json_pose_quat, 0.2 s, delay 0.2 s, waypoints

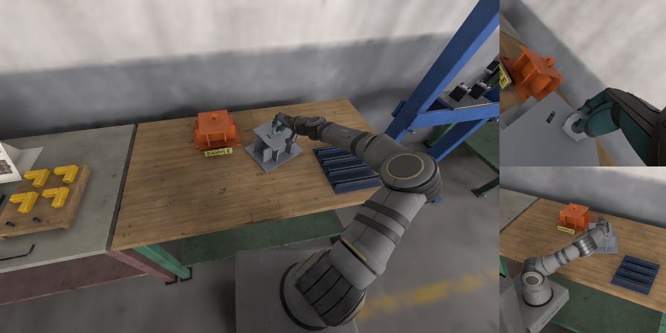R 644 14 135, 36 25 -90, 79 44 44, 0, tips 13 37 103, 19 41 104, 5 39 103. Base. Camera 16 155 697, 61 -3 -79, -5 -100 0
{"arm": {"position": [0.644, 0.014, 0.135], "rotation": [0.097, 0.489, 0.843, 0.203], "gripper": 0.000, "thumb": [0.013, 0.037, 0.103], "index": [0.019, 0.041, 0.104], "middle": [0.005, 0.039, 0.103]}, "base": [0.000, 0.000, 0.000]}

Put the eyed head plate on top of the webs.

{"arm": {"position": [0.643, 0.015, 0.129], "rotation": [0.094, 0.485, 0.845, 0.204], "thumb": [0.019, 0.061, 0.090], "index": [0.014, 0.024, 0.094], "middle": [0.003, 0.029, 0.096]}, "base": [0.000, 0.001, 0.000]}
